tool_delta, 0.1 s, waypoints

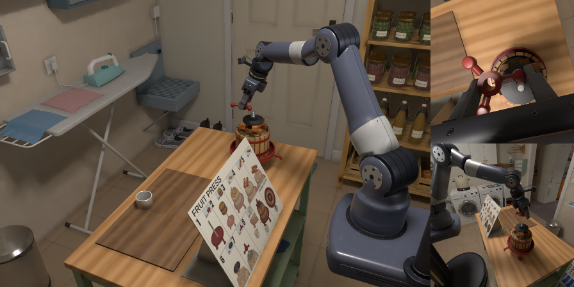R 96 647 1348, -32 93 16, 44 0 90, 64. Base. Camera 942, -2 52 85, 100 3 0

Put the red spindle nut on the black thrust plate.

R480538472500498500490 B500500500
